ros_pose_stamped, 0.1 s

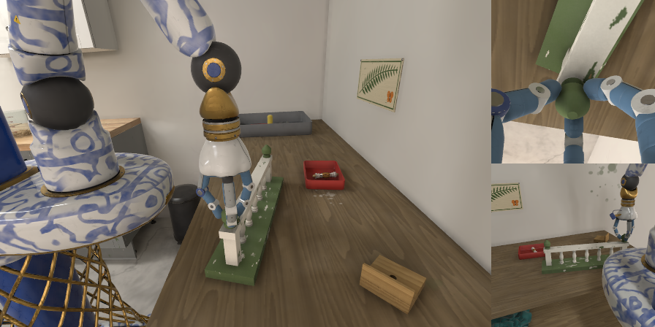R 386 -88 134, -1 0 -100, 95 -31 0, 24, tips 0 -20 146, 17 9 146, -17 11 146. Base. Camera 448 -472 391, -6 92 -38, 100 4 -6
pose: {position: {x: 0.3863, y: -0.0876, z: 0.1340}, orientation: {x: 0.810, y: 0.587, z: -0.003, w: 0.000}}
gripper: {position: 0.0240}
thumb: {thumb_x: 0.0000, thumb_y: -0.0201, thumb_z: 0.1458}
index: {index_x: 0.0174, index_y: 0.0089, index_z: 0.1459}
middle: {middle_x: -0.0172, middle_y: 0.0108, middle_z: 0.1460}
base: {forward: 0.0000, left: 0.0000, turn_left: 0.000}

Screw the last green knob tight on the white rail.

pose: {position: {x: 0.3864, y: -0.0875, z: 0.1348}, orientation: {x: 0.931, y: 0.366, z: -0.003, w: -0.001}}
gripper: {position: 0.0090}
thumb: {thumb_x: 0.0000, thumb_y: -0.0106, thumb_z: 0.1416}
index: {index_x: 0.0014, index_y: 0.0025, index_z: 0.1384}
middle: {middle_x: -0.0030, middle_y: 0.0009, middle_z: 0.1385}
base: {forward: -0.0001, left: 0.0000, turn_left: 0.000}
